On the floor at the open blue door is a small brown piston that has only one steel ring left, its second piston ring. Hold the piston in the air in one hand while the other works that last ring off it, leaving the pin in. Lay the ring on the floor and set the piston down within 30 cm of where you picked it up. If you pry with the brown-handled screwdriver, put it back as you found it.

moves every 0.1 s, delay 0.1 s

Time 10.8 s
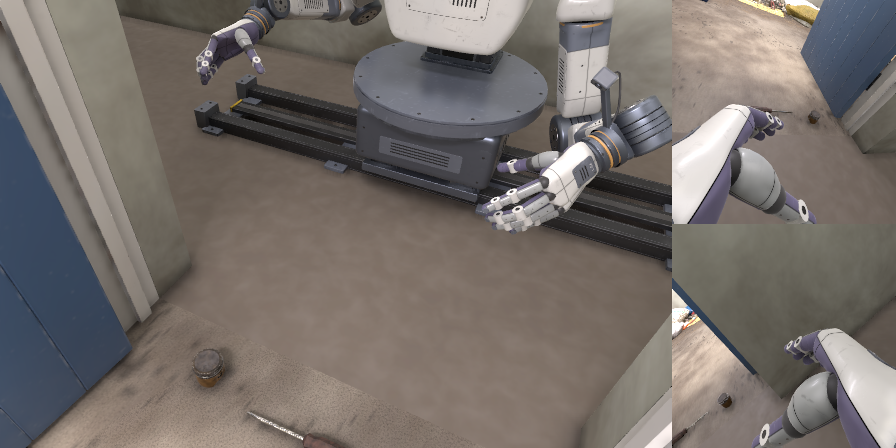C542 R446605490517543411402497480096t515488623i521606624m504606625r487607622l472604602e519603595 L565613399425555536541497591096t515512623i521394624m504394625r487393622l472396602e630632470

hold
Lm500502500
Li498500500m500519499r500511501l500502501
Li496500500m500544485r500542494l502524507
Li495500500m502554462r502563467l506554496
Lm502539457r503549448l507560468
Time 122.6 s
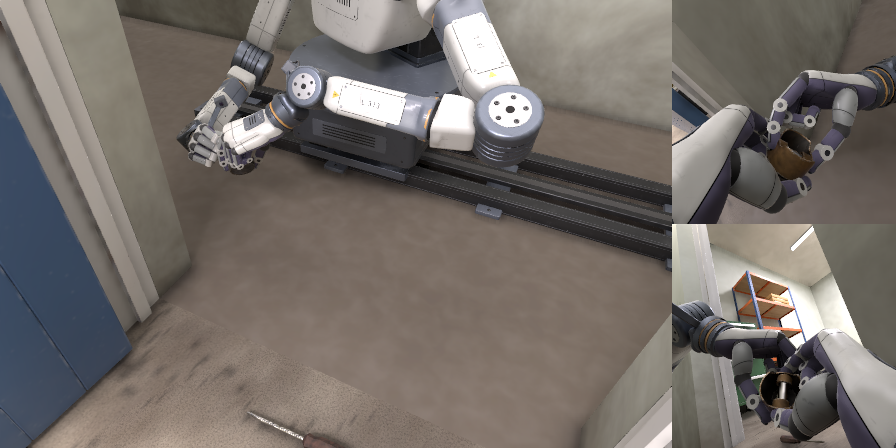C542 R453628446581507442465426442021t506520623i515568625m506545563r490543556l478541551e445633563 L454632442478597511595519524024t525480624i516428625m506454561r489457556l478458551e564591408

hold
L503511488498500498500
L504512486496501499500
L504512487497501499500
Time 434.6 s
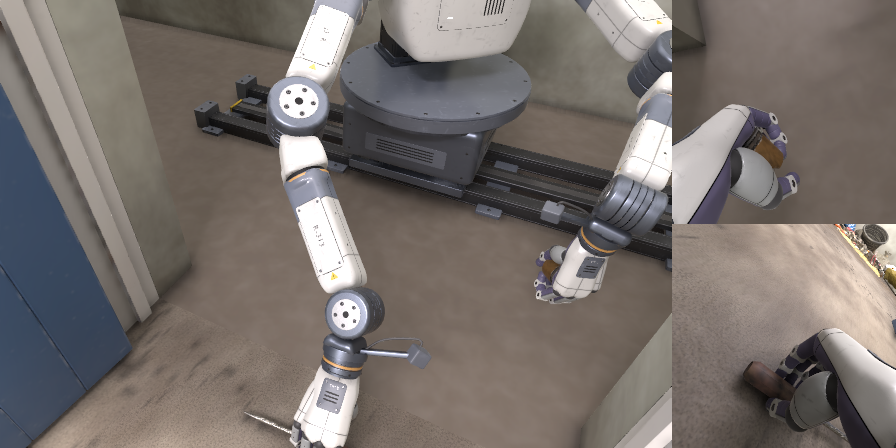C542 R499681325496600492464491407020t515527625i520562626m504562625r488560622l472559609e485593420 L593658395490571569510432572011t514471623i522448599m503442616r488449594l480468580e644585446

R499504500
R500500500
hold
hold
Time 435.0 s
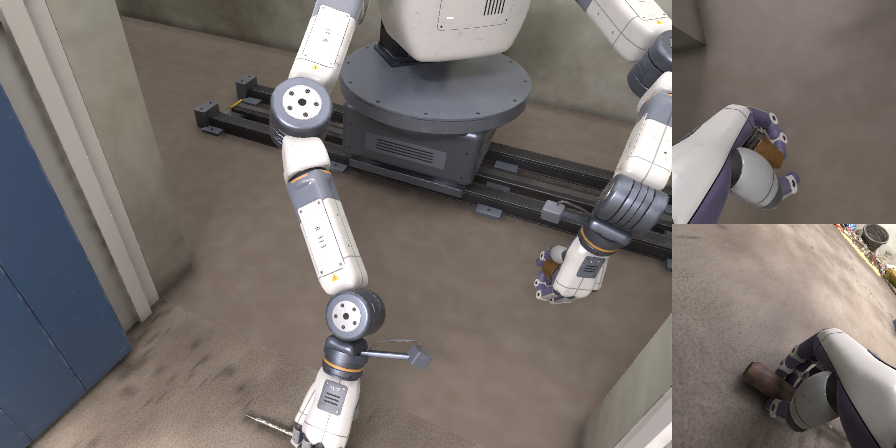C542 R499682325496600492464491407020t515527625i520562626m504562625r488560622l472559609e486594420 L593658395490572569510432572011t514471623i522448599m503442616r488449594l480468580e644585446

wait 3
R499500500t500516496i500491497m500498499r500497499
R499500500501499499500t500504500i500498500m500499500r500499500
Rt500498500i500502500m500502500r500502500l500502500
Rt499496500i500503500m500504500r500504500l500504500 L500500500
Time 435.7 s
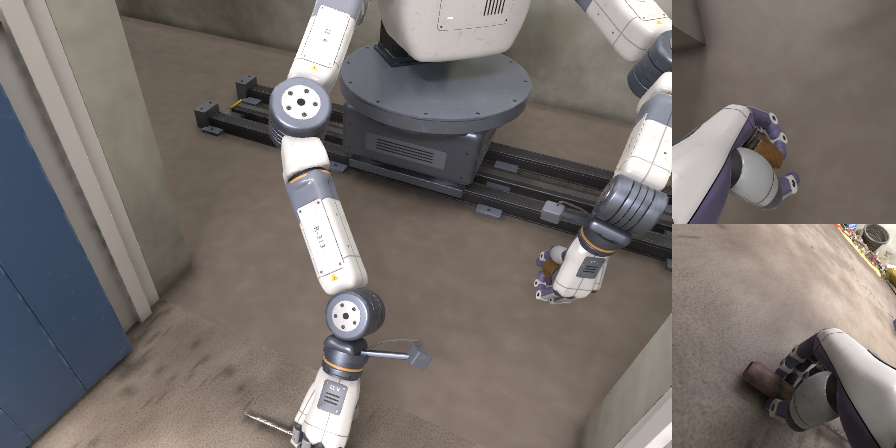C542 R499682325496600492465491407021t516527625i521563626m504563625r487560622l472559609e485594420 L593658395490571569510432572011t514471623i522448599m503442616r488449594l480468580e644585446

Rt499494499i500507499m500507499r500509500l500509500
Rt499482499i500520499m500517500r500520500l499519501
Rt500482499i500517499m500516500r500518500l499518501
R500499501i500511500r500512500l500515499
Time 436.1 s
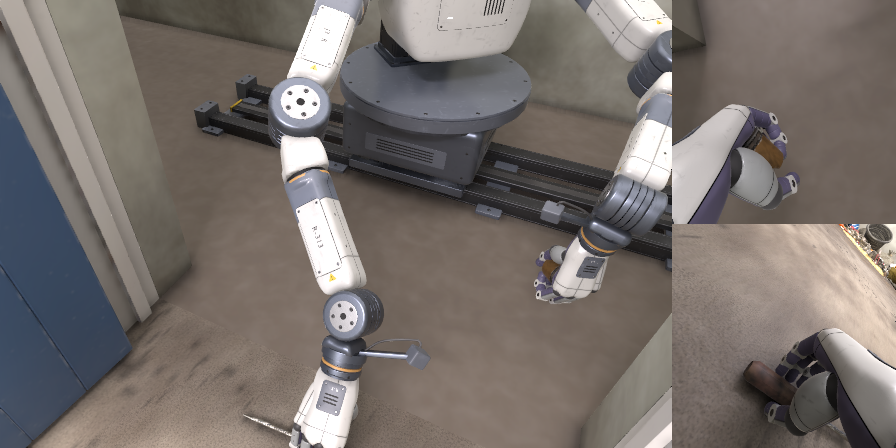C542 R499682325497600493465492407038t515519624i521573625m504572625r487571622l472570610e485594420 L593659395490571569510432572011t514471623i522448599m503442616r488449594l480468580e644585446

R501495501i500502500l501508499
R501490502t500501500
R502481503t500504500l501501500
R502474505
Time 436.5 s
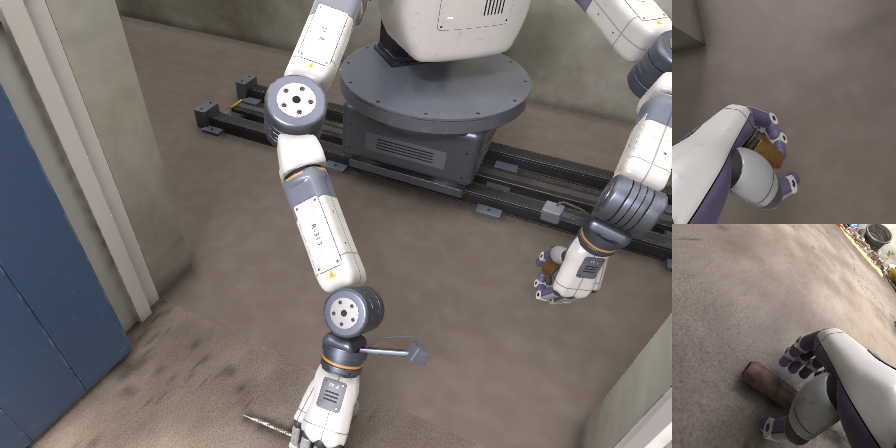C542 R499680326497600492465492407061t515506624i521583625m504582625r487583622l472586609e483592420 L593659395490571569510432572011t514471623i522448599m503442616r488449594l480468580e644585446

R503470505
R503472506500500500500
R503477504
R502484503
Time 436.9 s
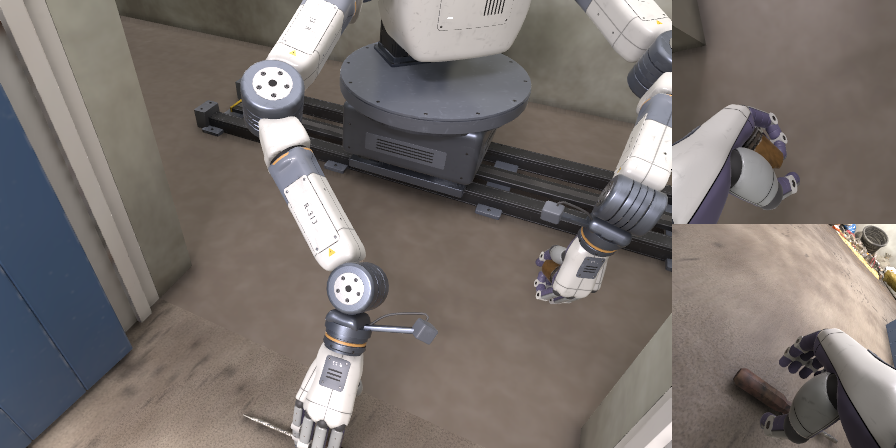C542 R500669328497600492465491407058t515510624i521583625m504583625r487583622l472585609e475587421 L593659395489571569510432572011t514471623i522448599m503442616r488449594l480468580e644585446

R501492502
hold
R500500500
hold
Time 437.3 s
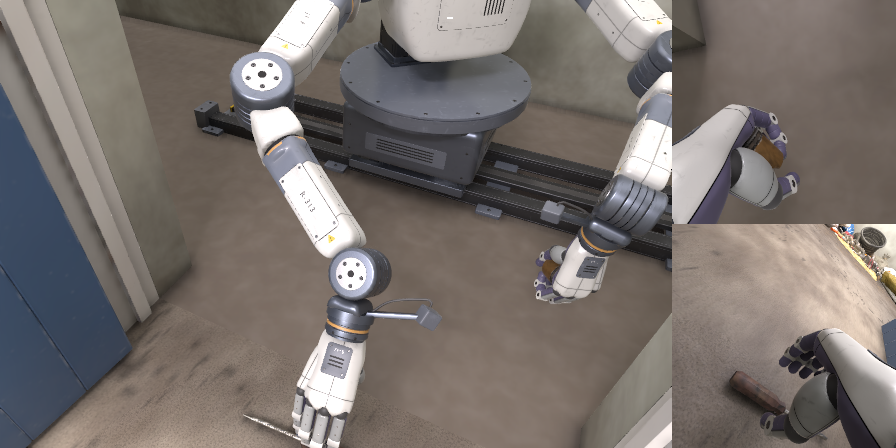C542 R501664329497600492465492407058t515510624i521583625m504583625r487583622l472585609e472585422 L593659395490571569510432572011t514471623i522448599m503442616r488449594l480468580e644585446

hold
Rt500500501i500501501
Rt500495501i501507501m500504500r500494498l500499500
Rt500487501i502513501m501512501r501476489l502482499
Rt500482499i503519499m502519501r502459466l506460485
Rt500484498i502513499m502518500r502467451l506458464
Ri501508498m501512499r502485459l503476457
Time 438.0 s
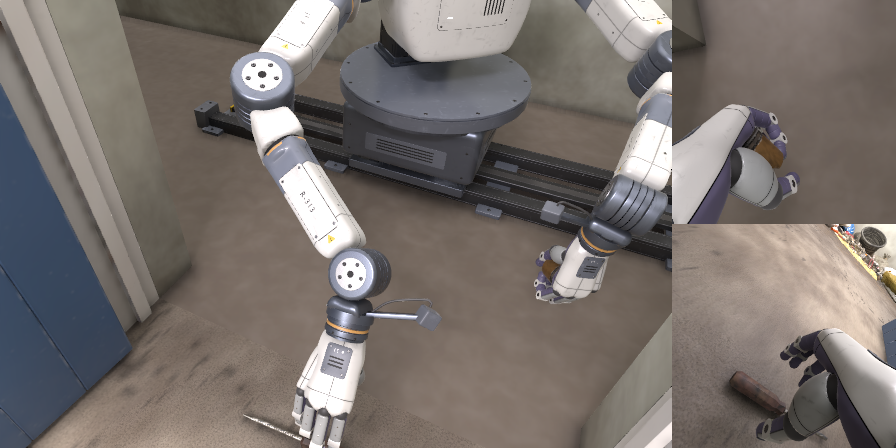C542 R501664329497600492465492407084t515497625i523598626m505595626r488555607l475563607e472585422 L593659395490571569510432572011t514471623i522448599m503442616r488449594l480468580e644585446

Rl500495470
Rr500500495l500500488
Rr500500498
R502497504t500510501i500488501m500488500r500500499l501500496 L500499499499499501500
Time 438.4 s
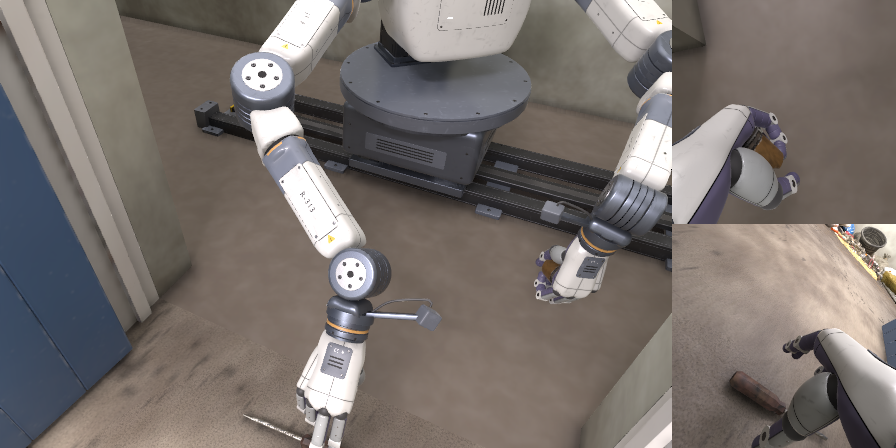C542 R501664329497600492465492407096t515488623i524606624m506606625r490540567l478539563e472585422 L593659395490571569510432572011t514471623i522448599m503442616r488449594l480468580e644585446

R506492513e490491502 L500498497497497503500
R512487522t500508501i500495500m500490500e484489506 L501496495494494506500
R517483531501501499500t500502500m500499500 L501494494492491508500
R520483531504503496500t500508501i500497500m500497500r500500499 L501493493491489509500
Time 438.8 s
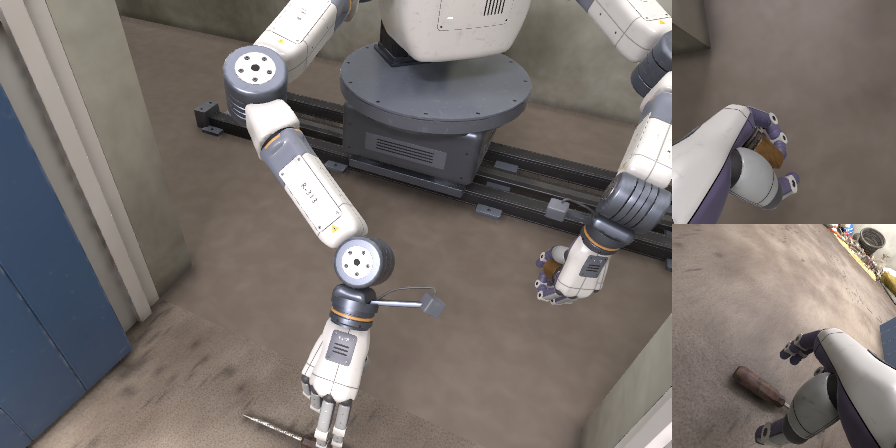C542 R503661333497600492465491407082t515498624i524595626m506595625r490540566l479539560e468582423 L593658394484574566510435575011t514471623i522448599m503442616r488449594l480468580e648585447

R520487525508507492500t500502500i500497500m500499500r499500500 L500493492490489510500
R519493517511509489500t500507501i500497501m500495500r500500499 L501494492489489511500
R517497512511509488500t500498500i500501500m500501500r500500501 L501494492489488511500
R516498510511509488500m500501500 L501493492490488511500
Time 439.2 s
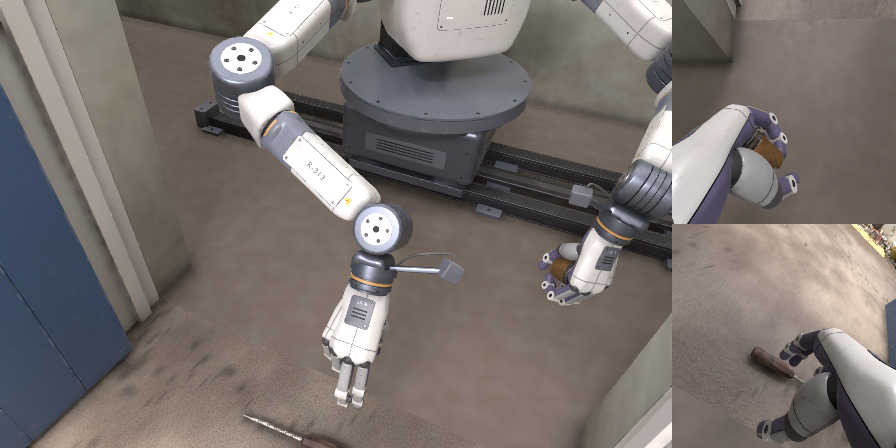C542 R511656344506600501457503410075t515502625i524593626m506592625r490540566l479539559e465580424 L593655390464578551506448585011t514471623i522448599m503442616r488449594l480468580e658587453

R516498509511510488500i500500499 L500493492490488511500
R516498509512510488500 L500494492489488511500
R515499509511510488500 L500494492489488511500
R514499509511509489500 L500494492490489511500
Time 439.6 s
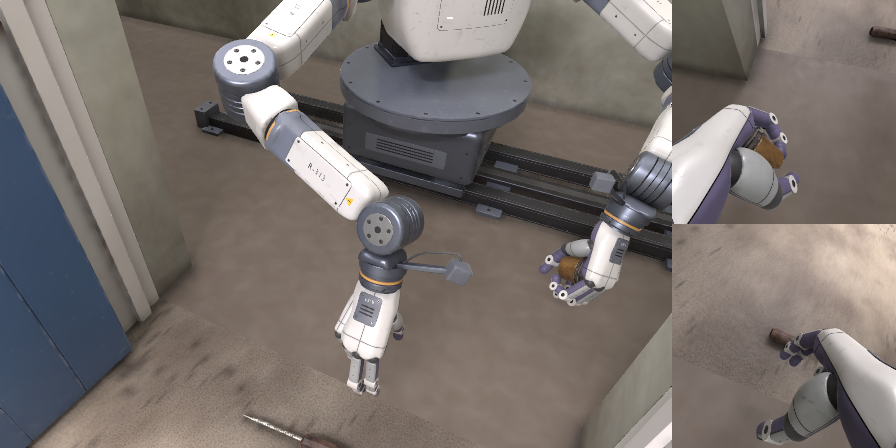C542 R519655349524596515447526419077t515501625i524593625m506593625r490540566l479539559e467581423 L592653386445578531497461592011t514471623i522448599m503442616r488449594l480468580e666590460

R515499510511509489500 L500494493490489510500
R515499510511510488500e504500497 L500495493490488510500
R516499510511510488500 L499495493489488511500
R515499510511509488500 L499495492489489511500
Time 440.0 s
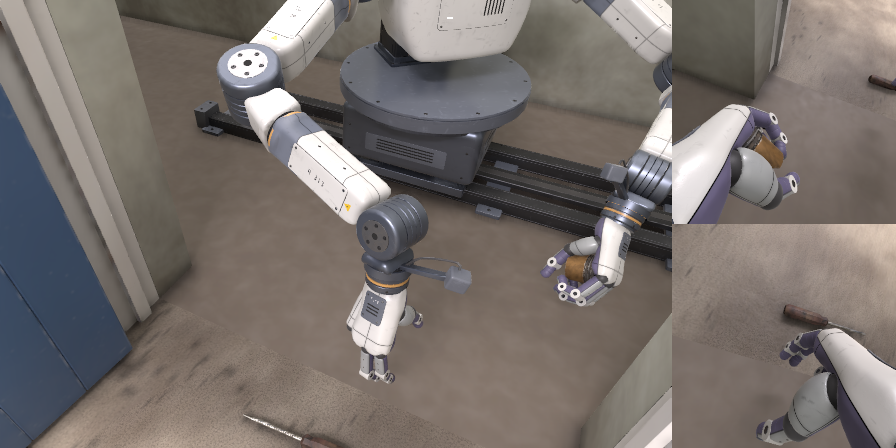C542 R526655354542587525443546432077t515500625i524593625m506593625r490540566l479539559e468582422 L591650382431571510487474596011t514471623i522448599m503442616r488449594l480468580e671594466

R516499511511509488500 L499495492489489511500
R514500511511510488500 L499495493490489510500
R515499510511510488500 L499496493490489510500
R515499510511510488500 L499496494491490509500
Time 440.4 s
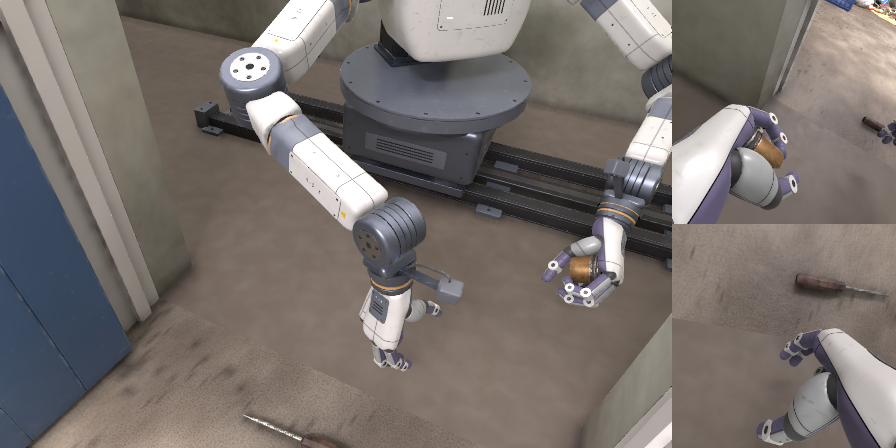C542 R533654358559575530444565449077t515500625i524593625m506593625r490540566l479539559e469583423 L591647378421560488475486596011t514471623i522448599m503442616r488449594l480468580e671603473

R515500511511509489500 L499497495493491508500
R515500511511509489500 L499497495494493506500
R516500511511509488500 L499498496495495504500
R516499510511510488500 L500499498497497503500
